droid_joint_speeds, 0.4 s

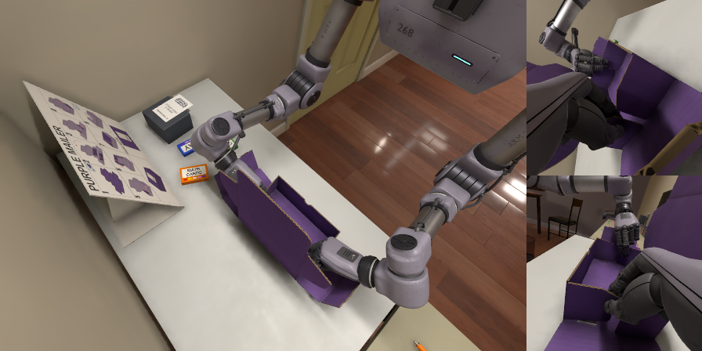R joints 11 4 91 63 -105 -59, 399 -117 56, -32 33 -89, 18 94 29, 0, tips 15 40 124, 21 53 125, 5 56 126, -12 43 56, -28 40 50. L joints -2 0 109 51 -85 -97, 428 114 49, 40 -24 -88, 11 97 -21, 0, tips 15 -40 123, 21 -53 125, 5 -54 125, -12 -43 55, -28 -40 51. Torso joints 556. Base. Camera 663 133 746, -38 -37 -85, -75 67 4

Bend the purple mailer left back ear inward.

[0.01, 0.01, -0.01, 0.01, 0.00, 0.00, 1.00, 0.000, 0.000, 0.000, 0.002, 0.003, 0.001, 0.000, -0.002, -0.001, 0.000, 0.000, 0.000, 0.000, 0.000, 0.000, 0.00, 0.00, 0.00, 0.00, 0.00, 0.00, 0.99, -0.010, 0.027, 0.009, 0.000, -0.013, 0.004, 0.000, -0.021, 0.008, 0.000, 0.000, 0.000, 0.000, 0.000, 0.000, 0.000, 0.000, 0.000, 0.000]
